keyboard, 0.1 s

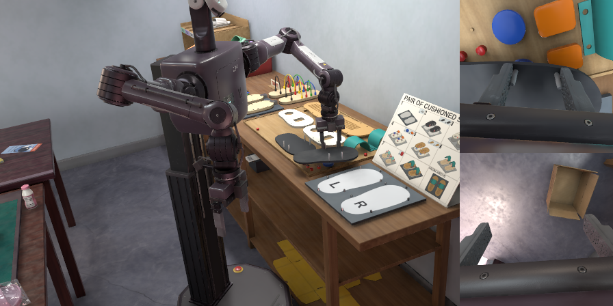R -77 687 1071, 0 100 0, 50 0 86, 110. L 312 872 1842, 0 100 0, 100 0 -2, 55. Base. Camera 953, -5 42 91, 99 13 0

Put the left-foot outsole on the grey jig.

L> d9 f2 s27 q4 x9
